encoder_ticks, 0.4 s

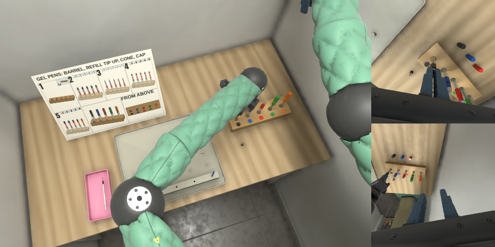R joints 109 -13 115 45 50 101 -46, 993 -385 413, -30 -8 -95, 28 -96 0, 30. L joints 91 10 -104 76 94 -76 96, 854 -135 127, 0 0 -100, 50 -87 0, 4. Torso joints 709. Base. Camera 534 220 1068, 34 -14 -93, -38 -92 0
3285,1906,3354,2562,2622,3201,1527,30,3082,2157,865,2917,3113,1178,3143,4,709,0,0,2048

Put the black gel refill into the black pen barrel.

3285,1906,3354,2562,2622,3201,1528,30,3082,2157,865,2918,3113,1178,3148,23,709,0,0,2048
